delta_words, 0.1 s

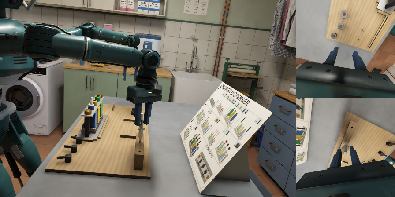R 7 280 741, 0 100 0, -80 0 -60, 26. L -78 244 1293, 0 100 -1, -99 0 -10, 47. Base. Camera 426, 3 26 97, 99 -10 0

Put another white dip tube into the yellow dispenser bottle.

R down 12 tipaway 0 L right 0 B500500500
